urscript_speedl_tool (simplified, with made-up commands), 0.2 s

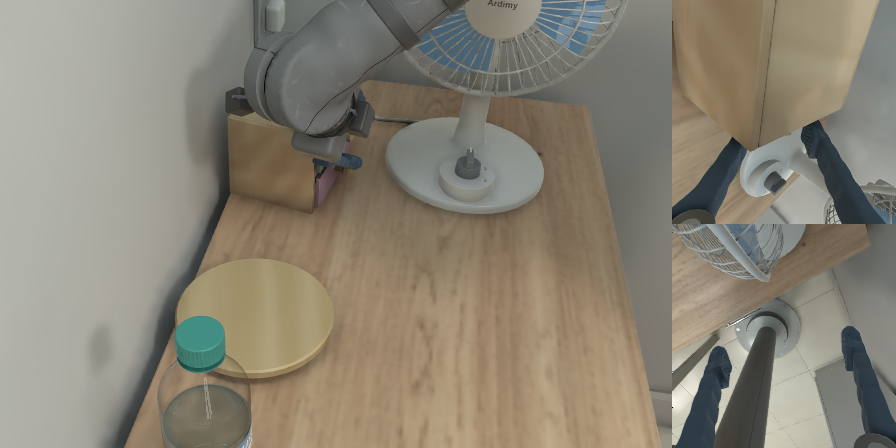R 401 274 777, 0 100 0, 45 0 89, 124. L 51 514 798, 26 67 70, 22 -74 63, 42. Camera 592, 4 63 77, 100 -6 0

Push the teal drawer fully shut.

right: speedl(in_tool([0.000, 0.000, 0.000, 0.00, 0.00, 0.00]), a=5)
right: rq_move(0)
left: speedl(in_tool([-0.014, -0.007, -0.068, 0.00, 0.00, 0.00]), a=5)
left: rq_move(169)
